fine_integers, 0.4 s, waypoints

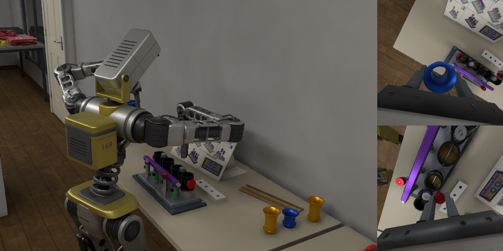R 378 -70 192, 0 0 -100, 93 38 0, 24. L 383 260 351, 18 0 -98, -2 -100 0, 65. Base. Camera -974 -1186 931, 73 59 -33, 64 -77 2
37841,-7027,19196,-17522,-26053,5,2365,38269,25969,35112,31260,-320,2797,6530,0,0,0

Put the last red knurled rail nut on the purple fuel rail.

36072,-3302,20196,-10551,-29568,23,1389,38355,26011,35040,31259,-157,2781,5558,-3,1,2
